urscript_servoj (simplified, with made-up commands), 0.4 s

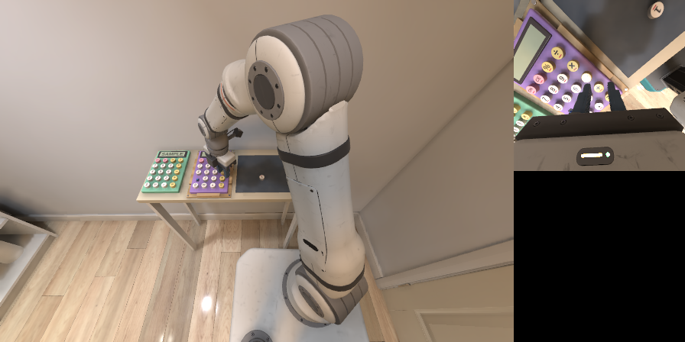R joints -39 21 114 1 44 77, 425 294 70, 0 1 -100, -63 -78 -1, 28. Torso joints 404. Camera -1 153 628, 62 2 -79, 3 -100 0
servoj([-0.6745, 0.3742, 1.9971, 0.0096, 0.7595, 1.3450])
rq_move(191)
set_torso([0.404])

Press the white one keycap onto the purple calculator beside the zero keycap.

servoj([-0.4554, 0.3044, 2.1379, 0.0009, 0.6948, 1.0186])
